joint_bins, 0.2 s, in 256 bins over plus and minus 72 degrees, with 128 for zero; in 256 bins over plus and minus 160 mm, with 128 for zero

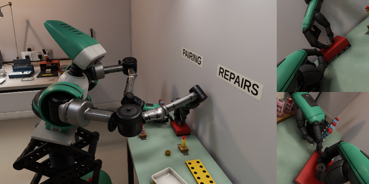R joints 105 28 -80 59 119 -86 -73, 623 -95 850, 0 0 -100, -25 97 0, 15, tips 15 31 124, 25 61 125, 6 61 125, -10 43 56, -22 42 51. L joints 114 21 -107 120 27 -88 107, 534 -42 815, 41 -3 -91, -91 3 -41, 0, tips 33 -78 95, 28 -109 122, 5 -40 64, -10 -38 59, -22 -38 54. Torso joints 116. Base. Camera 368 -998 1402, 5 92 -39, 100 -5 -1

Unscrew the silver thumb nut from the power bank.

128 130 128 132 127 131 134 24 128 110 134 130 138 131 128 137 131 128 128 128 128 128 128 128 128 128 128 128 128 128 0 128 128 128 128 128 128 128 128 128 128 128 128 128 128 128 128 128 128 128
